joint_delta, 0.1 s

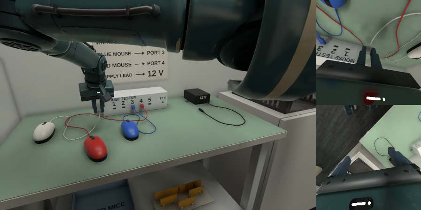R joints 126 6 -96 76 -55 97 -109, 415 31 362, 0 0 -100, 0 100 0, 110. L joints 49 96 -70 89 80 -47 34, 393 643 62, 36 23 -91, -56 83 -1, 14. Torso joints 365. Base. Camera -203 303 327, 92 16 -36, 17 -98 0

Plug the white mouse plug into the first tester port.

R500500500500500500500500 L505465523537447466546486 B500500500
